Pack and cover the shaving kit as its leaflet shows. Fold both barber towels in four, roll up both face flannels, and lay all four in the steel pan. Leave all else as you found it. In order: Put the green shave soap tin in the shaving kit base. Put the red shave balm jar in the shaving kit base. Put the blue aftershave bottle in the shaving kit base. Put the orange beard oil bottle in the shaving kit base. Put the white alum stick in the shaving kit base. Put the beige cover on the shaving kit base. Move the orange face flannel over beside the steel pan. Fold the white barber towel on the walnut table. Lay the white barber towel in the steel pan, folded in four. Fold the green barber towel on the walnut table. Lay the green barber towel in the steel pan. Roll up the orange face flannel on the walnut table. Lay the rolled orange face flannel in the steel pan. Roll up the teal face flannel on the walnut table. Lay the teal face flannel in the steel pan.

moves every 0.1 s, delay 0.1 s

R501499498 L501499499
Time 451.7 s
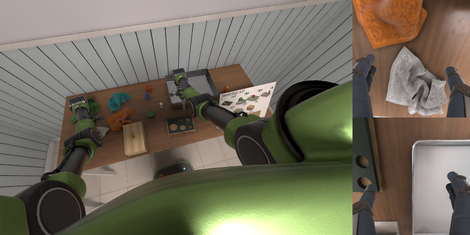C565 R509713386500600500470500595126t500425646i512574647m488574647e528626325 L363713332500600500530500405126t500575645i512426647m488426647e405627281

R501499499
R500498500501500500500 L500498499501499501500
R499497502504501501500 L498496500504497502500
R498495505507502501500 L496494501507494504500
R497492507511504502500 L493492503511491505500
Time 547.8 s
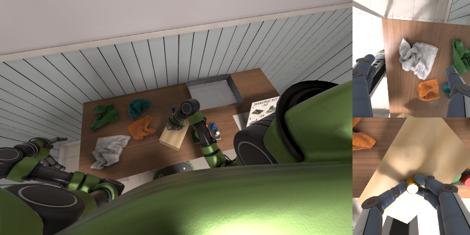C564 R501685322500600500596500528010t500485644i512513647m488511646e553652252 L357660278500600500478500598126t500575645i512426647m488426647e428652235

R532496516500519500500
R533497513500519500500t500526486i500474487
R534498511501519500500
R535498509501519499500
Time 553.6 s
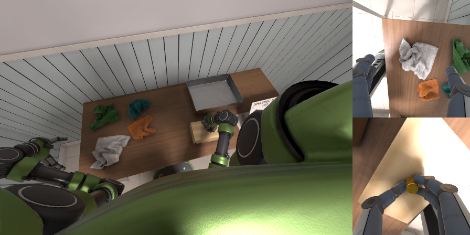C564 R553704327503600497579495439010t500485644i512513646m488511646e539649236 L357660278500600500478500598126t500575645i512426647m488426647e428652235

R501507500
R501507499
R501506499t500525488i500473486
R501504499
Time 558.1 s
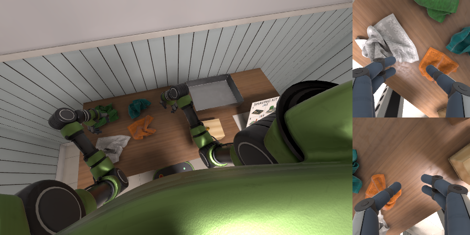C564 R483683355500600499591499459037t500473646i512526647m488527646e539652277 L391676322500600499556501583053t500535646i512465647m488465647e431651244

R450498507501497500500 L523509523501508500500t500496500i500504500m500504500
R450498507500497501500 L523509523500508500500t500494499i500505499m500505499
R451498508500497501500 L522509523500508500500t500501501i500500501m500500501
R452497508500497501500 L522508521500508499500t500498500i500502500m500502500
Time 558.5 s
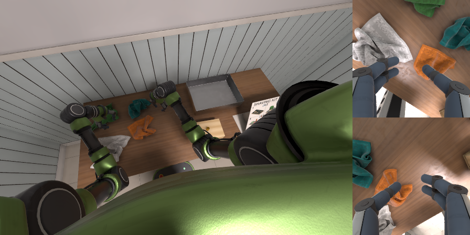C564 R467683358501600500592499462037t500473646i512526647m488527646e531649285 L398679330499600500563501578041t500528645i512470646m488470646e431651248

R457497507 L520508519500507499500t500490498i500508499m500508499
R463498505500498501500 L517506516501506500500t500498500i500504500m500504500
R474498503 L512504511501504500500t500491498i500508499m500508499
R484498501 L508502507501503500500t500504502i500499501m500499501
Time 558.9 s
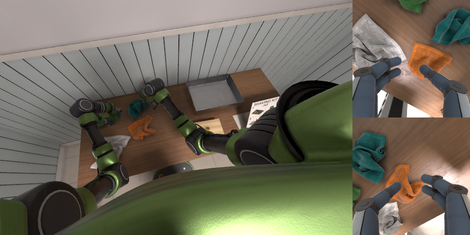C564 R454683360500600499593499464037t500473646i512526647m488527646e524646290 L404681336500600500569500573032t500523644i512475646m488475646e432650250

R493499500501499500500
hold
Lt500503500
hold
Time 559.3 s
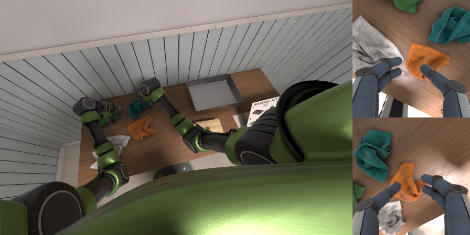C564 R451682361500600500594500465037t500473646i512526647m488527646e523645291 L405682337500600500570500571035t500526646i512474647m488474647e431650251

hold
R501499499
hold
hold
hold
R501499498
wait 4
R501502499 L501502499
R501508500e499508502 L501508499e499509501
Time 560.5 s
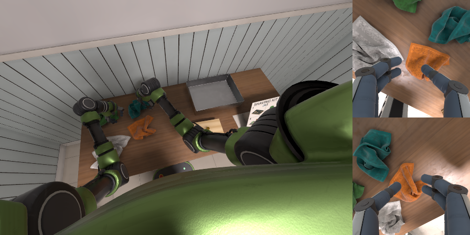C564 R451682360500600500594500465037t500473646i512526647m488527646e523645291 L405682337500600500570500571036t500527645i512474647m488474647e431650251

R501517499e499517502 L501517499e499518501
R501526499e499525501 L501526499e499525501
R501532499e500528501 L501532499e500528500
R501533500e500528501 L500533499e500528500
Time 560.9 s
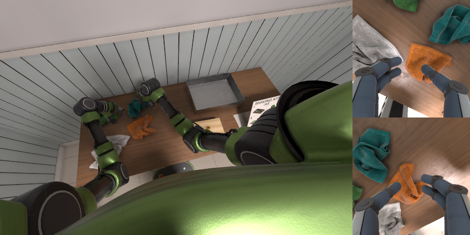C564 R450683360500600500594500465037t500473646i512526647m488527646e523647291 L405683337500600500570500571036t500527645i512474647m488474647e431651250

R501531499e500528501 L501531499e500528501
R501528499e500528501 L501528499e499528501
R501527499e499528501 L501527499e499528502
R501526499e499528502 L501526499e499528502
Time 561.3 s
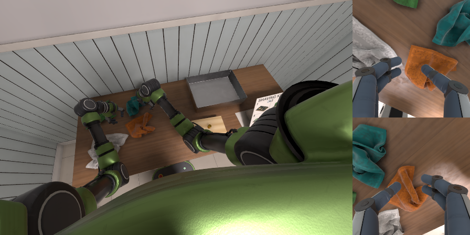C564 R451684360500600500594499465037t500473646i512526647m488527646e523647291 L405684337500600500570500571036t500527645i512474647m488474647e432651250

R501526499e499528502 L501525500e499528502
R501522500e498527502 L501521500e498528503
Re498520502 L501514500e498521503
L501507499
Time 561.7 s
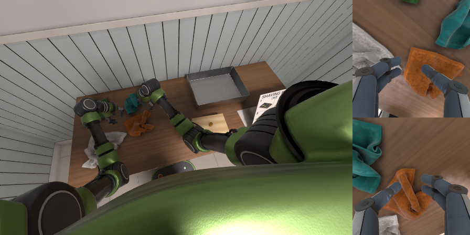C564 R451683360500600500594500465037t500473646i512526647m488527646e523646291 L405683337500600500570500571036t500527645i512474647m488474647e431651251

R501502499
hold
hold
hold
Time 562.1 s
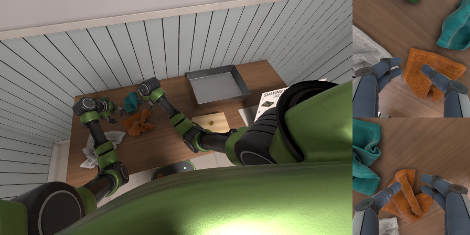C564 R451682360500600500594500465037t500473646i512526647m488527646e523645291 L405682337500600500570500571036t500527645i512474647m488474647e431650251

hold
R499502499500499500500 L502502500500501500500
R498504498500498500500t500499500i500501500 L503505501500502500500t500501500i500499500m500499500
R494511497500494501500 L507513503500506500500
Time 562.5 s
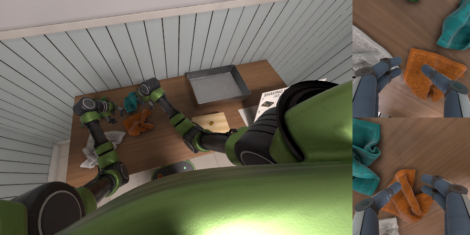C564 R450683360500600500594500466037t500472646i512526647m488527646e523645291 L406682337500600500571500571036t500527645i512474647m488474647e431650251

R490518496500490501500i500502500m500501500 L511522505500509500500t500502500i500498500m500498500
R487526495500486501500t500499500 L514529507500511500500
R485530495500485500500i500501500 L515533508500512500500
R487529495500487500500m500501500 L512530506500510500500
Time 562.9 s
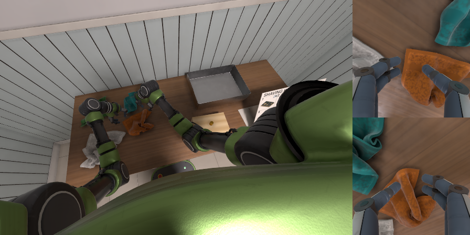C564 R446690359500600500598500478039t500471646i512528647m488527646e521645292 L409690340500600500578500563040t500529645i512472647m488472647e432650251

R490526496500490500500 L509526504500507500500
R494521497500494501500 L505520501
R498518498 L503516500
R500516499 L502514499
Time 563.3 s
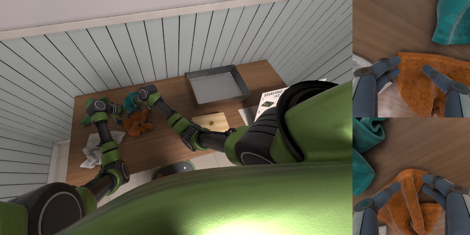C564 R444697358500600500599500486039t500471646i512528647m488528646e520644292 L411698340500600499581500558040t500529645i512472647m488472647e432650252

R501515499 L501513499
R501513499 L501512499
R501511499 L501511499
R500508499
